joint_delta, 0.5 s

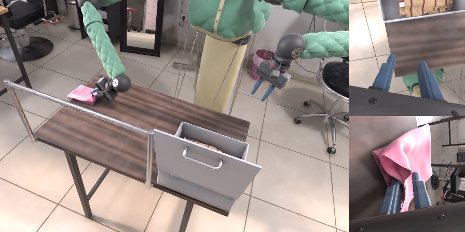R joints 64 38 -102 100 32 -110 54, 712 -292 790, 22 -76 -61, 17 -58 79, 18. L joints 109 94 -115 138 -96 74 -140, 494 438 1070, 15 -14 -98, -9 -99 13, 36. Torso joints 781. Camera 1330 587 1653, -62 -38 -69, -60 80 10

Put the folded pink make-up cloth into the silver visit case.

R499494503503502492503501
